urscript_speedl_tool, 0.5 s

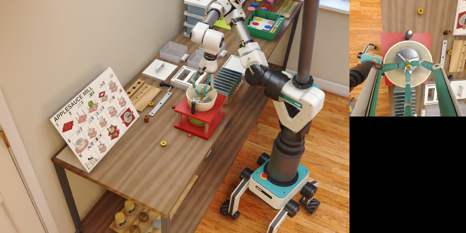R 136 1150 1376, -12 99 -2, -52 -5 86, 12, tips 0 -10 199, 12 7 199, -10 7 199. Base. Camera 2119, 0 69 73, 100 0 0

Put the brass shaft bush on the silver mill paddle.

speedl(in_tool([0.000, 0.000, 0.000, 0.00, 0.00, 0.00]), a=5)
rq_move(227)
set_thumb([0.000, -0.011, 0.000])
set_index([0.013, 0.007, 0.001])
set_middle([-0.014, 0.010, 0.004])
set_base([0.000, 0.000, 0.000])
